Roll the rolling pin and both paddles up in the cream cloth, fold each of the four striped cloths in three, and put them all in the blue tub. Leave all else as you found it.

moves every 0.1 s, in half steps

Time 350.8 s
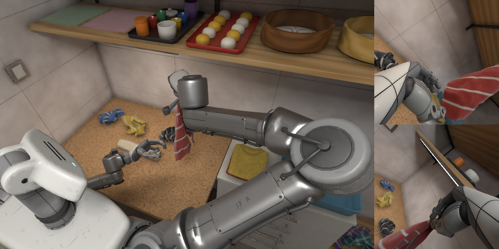C545 R488623414509588546457462582000t518546633i525560635m506557634r489546560e551575303 L459703418593492465465499406040t514477634i526421635m507421635r489456571e327722372

R496496498500484488500t501512495 L505496493501508497500
R496496498499486489500t501512495 L506498494499506498500
R496498498500488491500t501512495 L504498495499504498500
R498498497501492493500t501512495 L502498496
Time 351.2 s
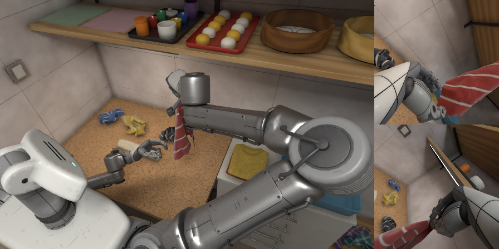C545 R488623414511588547447465577000t518546633i525560635m506557634r489546560e550573302 L460703417592490461461499408040t514477634i526421635m507421635r489456571e328721374

Rt501512495
Rt501512495 L500498496
Rt501512495
Rt501512495
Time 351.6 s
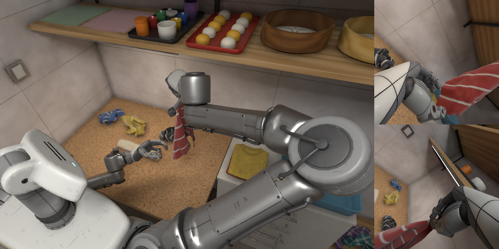C545 R488623414512587547444466576000t518546633i525560635m506557634r489546560e549572302 L460703416591490461461499408040t514477634i526421635m507421635r489456571e328721374

Rt501512495
Rt501512495
Rt501512495 Lt500497500i500502500m500503500
R498502501500504500500t501512495 L497498495501496502500t500495499i500501500m500502499
R499508503500508500500t501512495 L495498491502492503500t500498500i500500501m500501500
R498514504500514500500t501512495 L495498487503486505500t500499500i499500500m500501500
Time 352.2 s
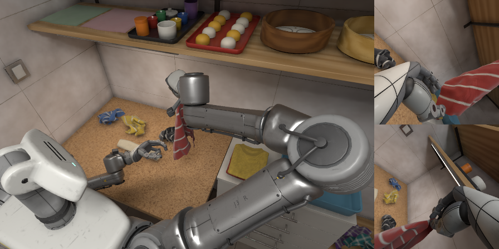C545 R488624415513587547446467577000t518546633i525560635m506557634r489546560e549573303 L460703416593492463463500407035t515474634i526422636m507423635r489456571e327722373

R498518504500516500500t501512495 L496496484501484506500t500494499i499503499m500503499r500500499
R497520506500518500500t501512495 L493496483502480508500t500501500i500502500m500501500r500500501
R498520508502520499500t501512495 L492496482502480508500t500502500
R496520509502520499500t501512495e487496535 L494498481502478508500r500500501
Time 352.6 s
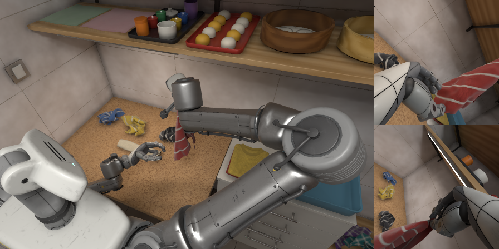C545 R488628416519587545457466584000t518546633i525560635m506557634r489546560e549574309 L458702413597497476476499403033t515474634i525424636m507424635r489456572e327724366

R496520509500520500500t501512495 L495498482502478508500
R498520508500520500500t501512495 L495498482502478508500
R498520508500520500500t501512495 L494496485501478506500
R499520510500520500500t501512495 L495496487501478506500
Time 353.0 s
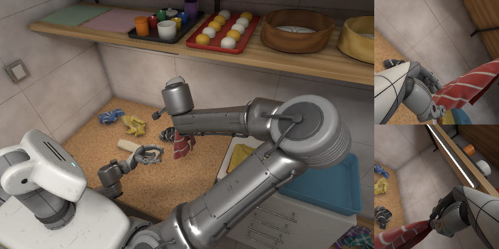C545 R488633418525587542469466589000t518546633i525560635m506557634r489546560e546572316 L457702411600503492492499400035t514475634i526424636m507424635r489456572e330728357

R499518510502518499500t501512495 L497498486501478506500
R496516509502518499500t501512495 L497498486501478506500
R496516509499518498500t501512495 L498498488500478504500
R496516509499520498500t501512495 L500498488500478504500
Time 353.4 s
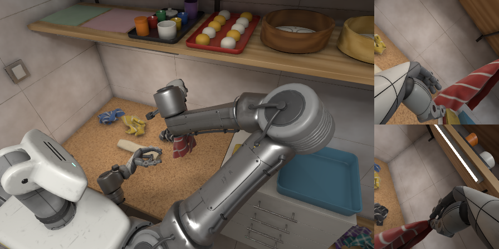C545 R488637421530587538481466592000t518547633i525560635m506557634r489546560e542572323 L457702409599507508508500400035t514475634i526424636m507424635r489456572e336733348

R496516509502518499500t501512495 L500498488498478505500
R496516509502518499500t501512495e471492535 L502498487498478505500
R499516510500518500500t501512495e469490534 L506500487500478504500
R497514511500518500500t501512495 L508500486500478504500
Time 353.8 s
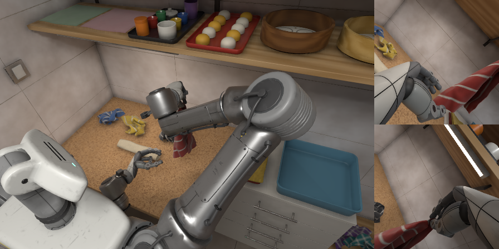C545 R487640423535587535492466594000t518547633i525560635m506557634r489546560e536570330 L457703408597511521522500402035t514475634i526424636m507424635r489456572e345736338

R497512511500518500500t501512495 L510500485498478505500e553510460
R496514509499518498500t501512495 L512502484498478505500e546508481
R494514510499518498500t501512495 L513502486498476504500e543508491
R495514512500516500500t501512495 L513502486499476503500e550506483
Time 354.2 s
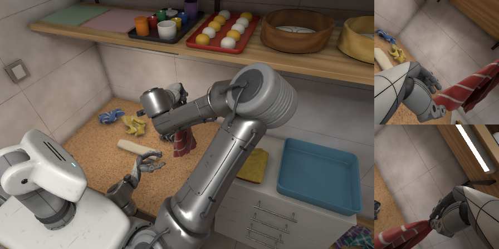C545 R487644426540587528506467594000t518547633i525560635m506557634r489546560e529569337 L459703406591515539539500408035t514475634i526424636m507424635r489456572e355738331

R495512512502516499500t501512495 L514502485499478503500
R496512509502516499500t501512495 L519502485498478504500
R494510510500516500500t501512495 L519502485498478504500
R494510510500516500500t501512495 L518502487498480504500e551500485
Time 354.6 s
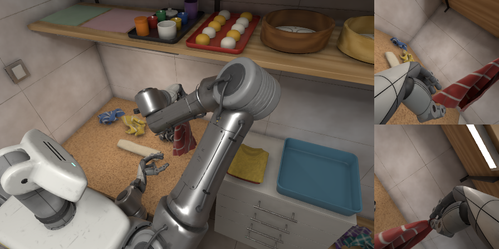C545 R487646428542587525515466593000t518547633i525560635m506557634r489546560e524569343 L462704404584517552552500415035t514475634i526424636m507424635r489456572e367739324

R496508509500514500500t501512495 L515502489498482501500e540500502
R495506507500510500500t501512495 L511500491498486501500e531500510
R496502505500506500500t501512495 L508500493498490501500e522500510
Rt501512495 L504500495e512500509
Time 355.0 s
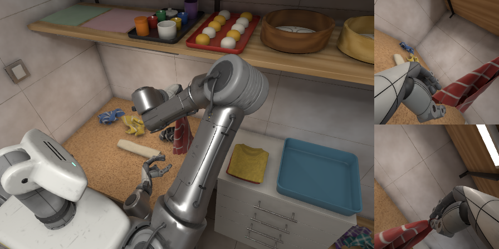C545 R486648430544587520524467591000t518547633i525560635m506557634r489546560e520569347 L465705402576520562563500422035t514475634i526424636m507424635r489456572e373739324

Rt501512495
Rt501512495 L499498498500500500500
Rt501512495
Rt501512495
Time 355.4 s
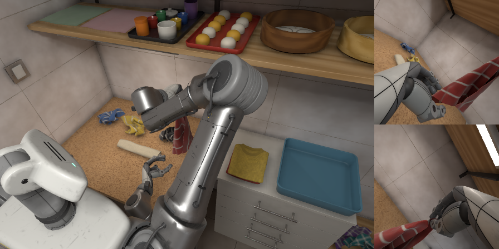C545 R486648430544587520524467591000t518547633i525560635m506557634r489546560e519569347 L465705402576520562563500423035t514475634i526424636m507424635r489456572e374739325

Rt501512495
Rt501512495 L497500499
Rt501512495
Rt501512495
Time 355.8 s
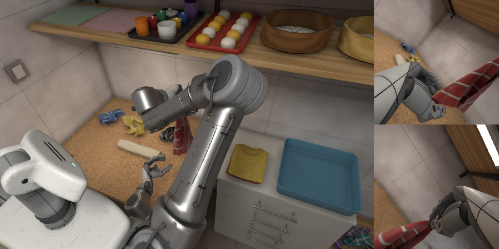C545 R486648430544587520524467591000t518547633i525560635m506557634r489546560e519569347 L465705402576520562563500423035t514475634i526424636m507424635r489456572e374739325

Rt501512495
Rt501512495
Rt501512495
Rt501512495
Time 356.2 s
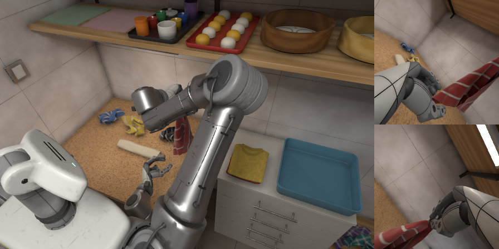C545 R486648430544587520524467591000t518547633i525560635m506557634r489546560e519569347 L465705402576520562563500423035t514475634i526424636m507424635r489456572e374739325

Rt501512495
Rt501512495
Rt501512495
Rt501512495
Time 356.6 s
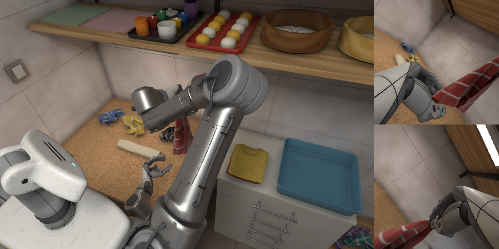C545 R486648430544587520524467591000t518547633i525560635m506557634r489546560e519569347 L465705402576520562563500423035t514475634i526424636m507424635r489456572e374739325

Rt501512495
Rt501512495
Rt501512495
Rt501512495
Rt501512495
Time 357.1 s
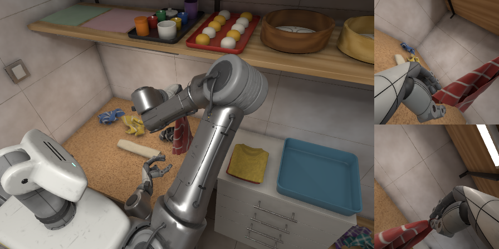C545 R486648430544587520524467591000t518547633i525560635m506557634r489546560e519569347 L465705402576520562563500423035t514475634i526424636m507424635r489456572e374739325

Rt501512495
Rt501512495
Rt501512495
Rt501512495
Rt501512495
Rt501512495
Rt501512495 L500498500t500498500i500504499m500502500
Rt501512495 L508496502t501495500i500506499m500505500e510500517
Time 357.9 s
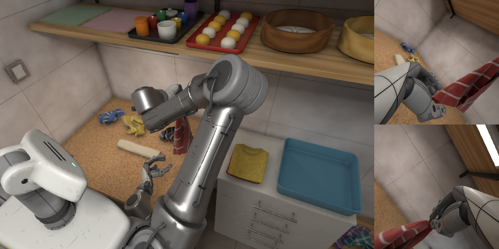C545 R486648430544587520524467591000t518547633i525560635m506557634r489546560e519569347 L465705403576520562563500423033t515474634i526426635m507425635r489456572e374739325

Rt501512495 L516492505500498500500i500505500e520502532
Rt501512495 L526490509t501496500m500504500e531500547
Rt501512495 L533488514498498501500m500501500r500500499e537498557
Rt501512495 L537486516499498503500t500493499i500504499m500504499r500500498e541496564
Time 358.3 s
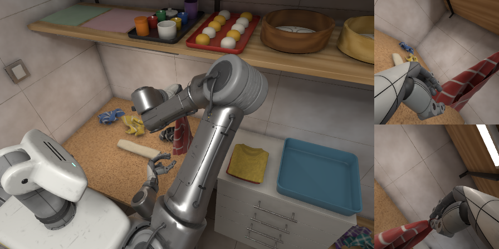C545 R486648430544587520524467591000t518547633i525560635m506557634r489546560e519569347 L471703405575520563565499424024t515469634i526429636m507430635r489456571e379739333

Rt501512495 L537488516499496503500t500499500i500501500m500501500r500501500e539494565
Rt501512495 L535490517t500497499i500503499m500502499r500500499e536492564
Rt501512495 L533492518t500503501i500498501m500498501r500500501e530488566
Rt501512495 L531496519e526488566
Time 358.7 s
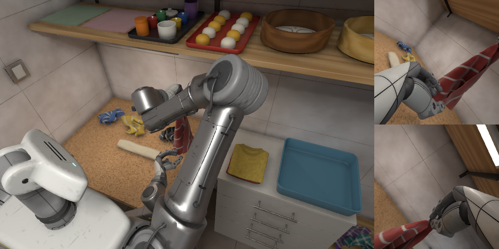C545 R486648430544587520524467591000t518547633i525560635m506557634r489546560e519569347 L478702408574521564566500425019t516467633i526432635m507431635r489457571e386737346

Rt501512495 L527500519498500501500e520486564
Rt501512495 L525502520e517486559
Rt501512495 L524502518e516486541
Rt501512495 L522504518
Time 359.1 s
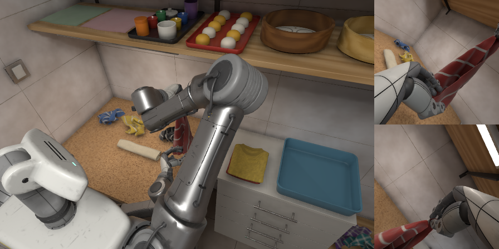C545 R486648430544587520524467591000t518547633i525560635m506557634r489546560e519569347 L484702413573522564566500425023t515469634i526430636m507430636r489457571e390735358

Rt501512495 L516506516
Rt501512495 L511504512
Rt501512495 L507504508
Rt501512495 L502502503
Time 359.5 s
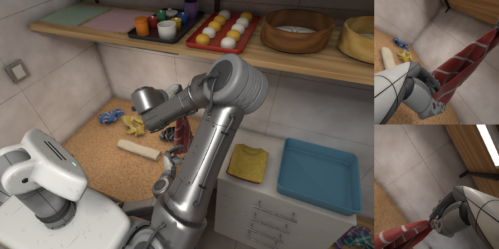C545 R486648430544587520524467591000t518547633i525560635m506557634r489546560e519569347 L487704416573522564566500425023t515469634i526430636m507430636r489457571e392734359

Rt501512495 L500500500
Rt501512495
Rt501512495
Rt501512495
Rt501512495
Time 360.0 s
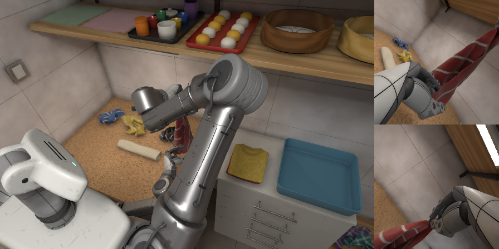C545 R486648430544587520524467591000t518547633i525560635m506557634r489546560e519569347 L487704416573522564566500425023t515469634i526430636m507430636r489457571e392734359

Rt501512495
Rt501512495 Lt500497500i500504500m500502500
Rt501512495 L497498499t501494500i500507500m500506500
Rt501512495 Li500507500
Rt501512495 Lt501495500i500508499m500506500
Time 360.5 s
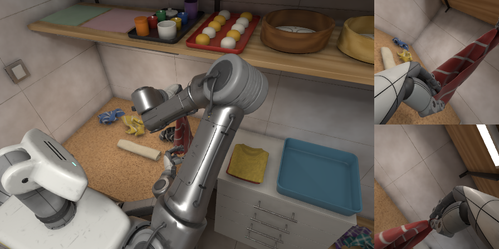C545 R486648430544587520524467591000t518547633i525560635m506557634r489546560e519569347 L487704416573522564566500425013t516465634i526436636m507434636r489457571e392734359

Rt501512495 Lt501495500i500507499m500506500
Rt501512495 Li500507500m500506500
Rt501512495 Lt501495500i500505500m500506500
Rt501512495 Lt501495500i500506499m500506499
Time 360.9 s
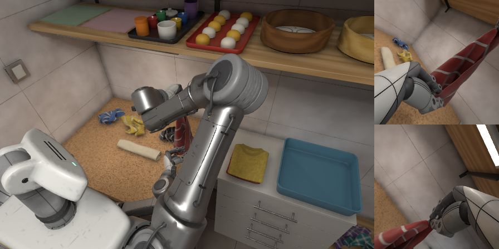C545 R486648430544587520524467591000t518547633i525560635m506557634r489546560e519569347 L487704416573522564566500425002t517460634i526443636m507441636r489457571e392734359

Rt501512495 Lt501495500i500506499m500506500
Rt501512495 Lt501494500m500506500
Rt501512495 Lt501493500
Rt501512495 Lt501491498i498504499m500504498
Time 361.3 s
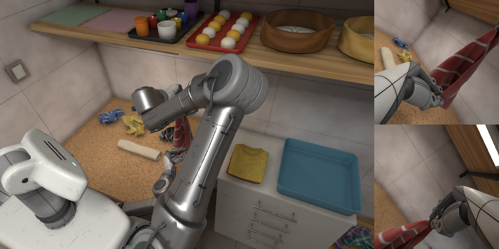C545 R486648430544587520524467591000t518547633i525560635m506557634r489546560e519569347 L487704416573522564566500425000t517459636i527447635m507446637r489457571e392734359

Rt501512495 Lt502483494i497507497m499508495r500500497
Rt501512495 Lt503476491i496510496m498511494
Rt501512495 Lt503476491i496511495m498511494r500500497
Rt501512495 L497498499t503477492r500500497
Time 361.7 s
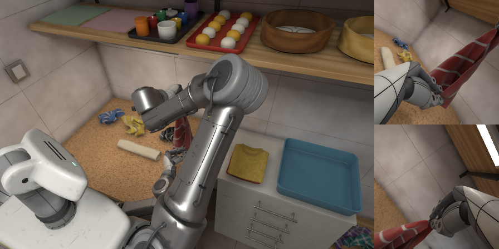C545 R486648430544587520524467591000t518547633i525560635m506557634r489546560e519569347 L487704416573522564566500425000t517457636i527446636m505449635r489456569e392734359

Rt501512495 Lt503477491r500500497
Rt501512495 L498498501t503478492r500500497
Rt501512495 L498498501t503478492r500500497
Rt501512495 Lt503478492r500499497
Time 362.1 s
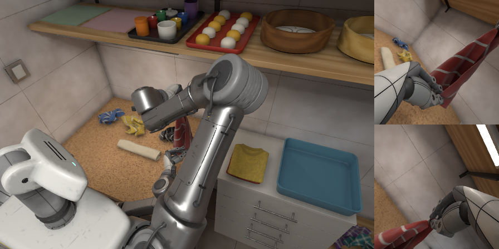C545 R486648430544587520524467591000t518547633i525560635m506557634r489546560e519569347 L487704417573522564566500425000t517456636i527445636m505449635r489456565e392734359

Rt501512495 L496498500t503478492r500499497
Rt501512495 Lt503478492
Rt501512495 Lt503478492r500499498
Rt501512495 Lt503478492
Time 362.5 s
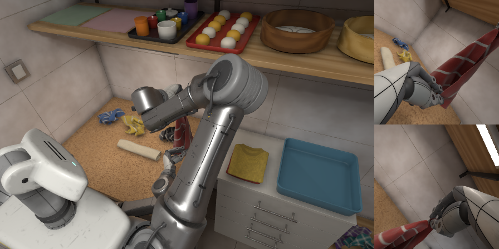C545 R486648430544587520524467591000t518547633i525560635m506557634r489546560e519569347 L486704417573522564566500425000t517456636i527445636m505449635r489455561e392734360

Rt501512495 Lt503478492r500499499
Rt501512495 Lt503478491r500499499
Rt501512495 Lt503478491
Rt501512495 Lt503478492
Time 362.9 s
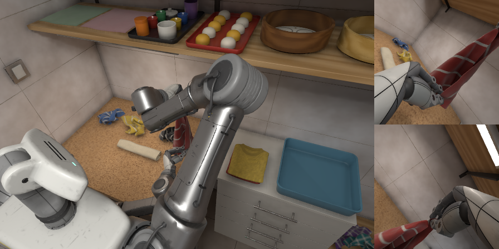C545 R486648430544587520524467591000t518547633i525560635m506557634r489546560e519569347 L486704417573522564566500425000t517456635i527445636m505449635r489454560e392734360

Rt501512495 Lt503478492
Rt501512495 Lt503478492
Rt501512495 Lt503478492
Rt501512495 Lt503478492
Rt501512495 L497500499t503478492
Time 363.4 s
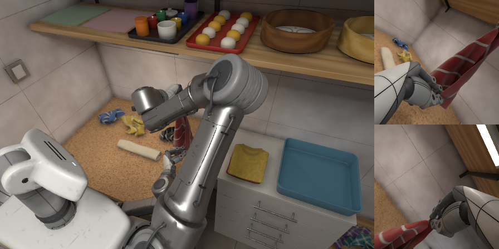C545 R486648430544587520524467591000t518547633i525560635m506557634r489546560e519569347 L486704417573522564566500425000t517456636i527445636m505449635r489454560e392734360

R504502495501500502500t501512495 L492496502499504503500t503478492
R513506490501500506500t501512495 L483492507498508508500t503478492
R523510484501498511500t501512495 L475488512496514514500t503478492
R531514478502496515500t501512495 L468486516495518519500t503478492e463500532
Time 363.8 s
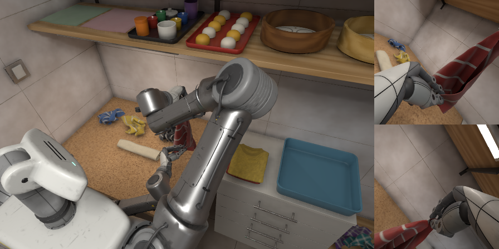C545 R489650428539589521525467591000t518547633i525560635m506557634r489546560e524571345 L483703419576529558560502420000t517456636i527445636m505449635r489454560e388734361

R536518475504496519500t501512495 L461480517494522522500t503478491e454492553
R538520474504498523500t501512495 L459476521493524525500t503478491e449482577
R537522477504498523500t501512495 L457474522493524525500t503478492e450476579
R536524478504498523500t501512495 L459476521493524525500t503478492e455476567
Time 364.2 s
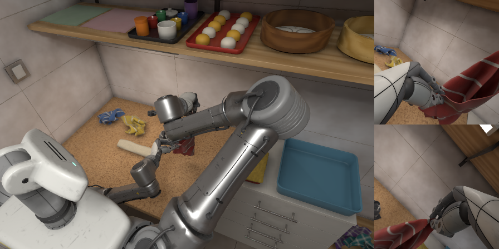C545 R496654424526593524528469591000t518547633i525560635m506557634r489546560e538577336 L476699422578542545547507412000t517456635i527445636m505449635r489454560e378731375

R533524477505498525500t501512495 L462474519496524525500t503478492e468482546
R530524476505498525500t501512495 L465472520498524524500t503478492e474482540
R527526478507498524500t501512495 L467472519498522524500t503478492
R524526482507498524500t501512495 L470470517498522524500t502479492
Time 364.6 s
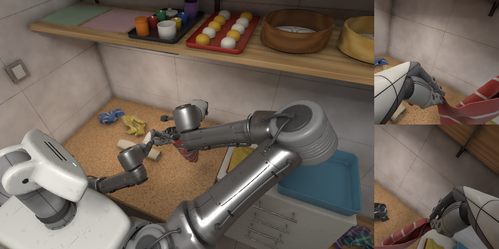C545 R502660419508595529532470590000t518547633i525560635m506557634r489546560e551586327 L468694426575559529527512405000t517456635i527445636m505449635r489454560e372727384

R521528484506498527500t501512495 L474472515500522525500t502479492
R519528485506498527500t501512495e542546460 L477470513502520524500t502479492
R514530485506500527500t501512495 L481470511503520521500t502479492
R510530485508500526500t501512495 L484470509503520521500t502479492
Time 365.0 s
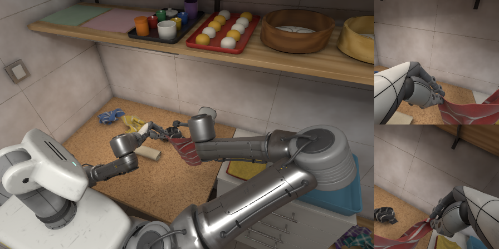C545 R506667417490594533537473589000t518547633i525560635m506557634r489546560e560595319 L464689429568571519510516402000t517455635i527445636m505449635r489454560e368720395

R506530487509500527500t501512495 L489470509506518522500t502479492
R506532490507500528500t501512495 L492468507507518521500t502479492e493454552
R504532491507500528500t501512495 L498468504508518518500t502479492e495454551
R500534491509500527500t501512495 L499468503508518518500t502479492e499454547
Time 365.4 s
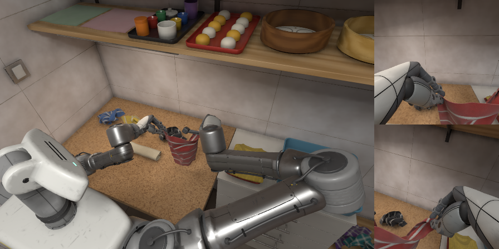C545 R506673415472588538542476588000t518547633i525560635m506557634r489546560e567607313 L463684430559579514495521402000t517455635i527445636m505449635r489454560e367711405

R496534493510502529500t501512495 L502466503509518520500t502479492
R495534496508502530500t501512495 L502464503511518519500t502479492e497444548
R491538496508502530500t501512495 L502464503512518516500t502479492e494442547
R488538495511504531500t501512495 L502464503512516516500t502479492e496446541
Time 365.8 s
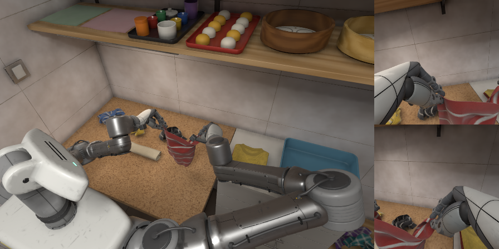C545 R504681415455578543548480586000t518547633i525560635m506557634r489546560e571619309 L463677431550585514479527406000t517455635i527445636m505449635r489454560e367700415

R485538497511506531500t501512495 L502462503513516515500t502479492
R483540498509506532500t501512495 L504460502514516517500t502479492
R479542500509506532500t501512495e510600494 L504460502516516516500t502479492
R477542499510506534500t501512495e502614492 L504460502515516514500t502479492
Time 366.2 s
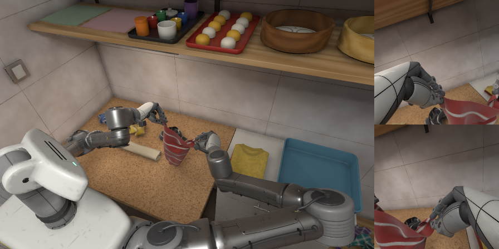C545 R500689415441563550555487582000t518547633i525560635m506557634r489546560e573637307 L464669432541589518465534412000t517455635i527445636m505449635r489454560e369690422

R475542500510508534500t501512495e498622488 L504458502517516513500t502479492
R471542502510508534500t501512495e488634486 L504456502519516512500t502479492
R470542503511508531500t501512495e479636484 L504460502518516511500t502479492
R470540503510508529500t501512495e471630485 L504464502517514509500t502479492
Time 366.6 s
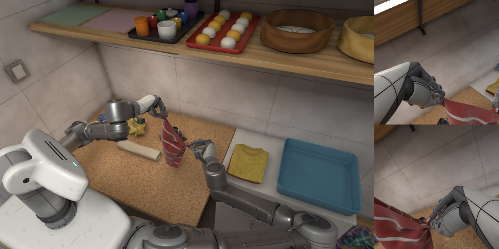C545 R495697416431545557562495578000t518547633i525560635m506557634r489546560e572662304 L465661433536590525453540422000t517455635i527445636m505449635r489454560e369680427

R472532504508506526500t501512495e467612486 L503468501514510508500t502479492
R477526504506506519500t501512495e470592487 L503474501512508505500t502479492
R485514502504504511500t501512495e478556494 L500484500508506502500t502479492
R491506500t501512496 L497492499t502479492
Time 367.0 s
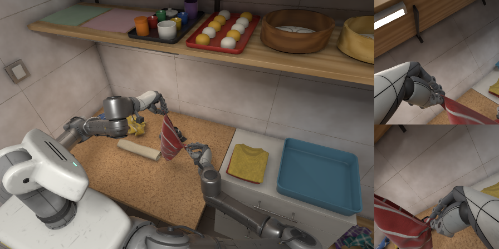C545 R491701417429535561565500576000t518547633i525560635m506557634r489546560e566680301 L466657434534589529447544427000t517455635i527445636m505449635r489454560e369675429

Rt501512496 Lt502479492
Rt501512495 Lt502479492
Rt501511495 Lt502479492
Rt501511495 Lt502479492
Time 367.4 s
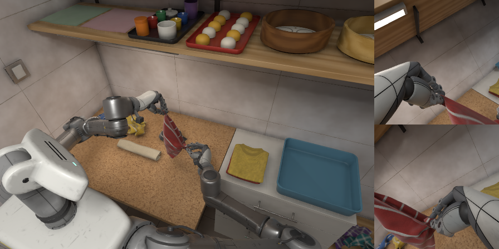C545 R491701417429534561565500576000t518547633i525561635m506557634r489546560e566681301 L466657434534589529447544427000t517455635i527445636m505449635r489454560e369675429

Rt501512495 Lt502479492
Rt501512495 Lt502479492
Rt501512495 Lt502479492
Rt501512495 Lt502479492
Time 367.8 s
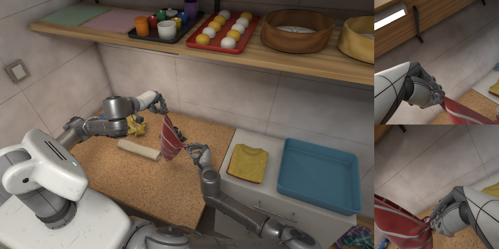C545 R491701417429535561565500576000t518547633i525561635m506557634r489546560e566681301 L466657434534589529447544427000t517455635i527445636m505449635r489454560e369675429

Rt501512495 Lt502479492
R499498498t500508497i499494498m500497499r500500501 Lt502479492
Rt498496500i500504500m501507501r500499504e495512496 Lt502479492
R501498497t497481501i500514500m501518501r500500507 Lt502479492
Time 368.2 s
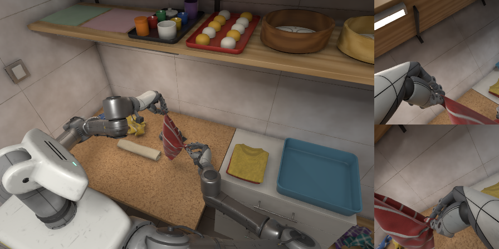C545 R491701417429535561565500576000t518545632i525563635m506561634r489546563e566682301 L466657434534589529447544427000t517455635i527445636m505449635r489454560e369675429

Rt496477501i500517500m501520501r500498509 Lt502479492
Rt497480501i500514500m500515500r500498507 Lt502479492
Rm500506500 Lt502479492
Rt499497500i500502500 Lt502479492
